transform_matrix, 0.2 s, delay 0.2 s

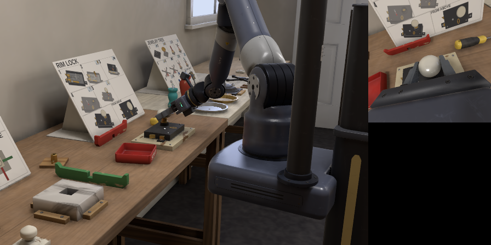R 543 -240 840, 83 14 -54, 17 -99 0, 51. Base. Camera -315 1121 1266, 47 -84 -27, -87 -50 2
matrix: 0.535 0.168 0.828 0.543 0.093 -0.986 0.140 -0.240 0.840 0.002 -0.543 0.840; gripper: 0.051
base: 0.000 0.000 0.000

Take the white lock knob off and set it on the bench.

matrix: 0.587 0.169 0.792 0.544 0.103 -0.986 0.134 -0.246 0.803 0.003 -0.596 0.885; gripper: 0.041
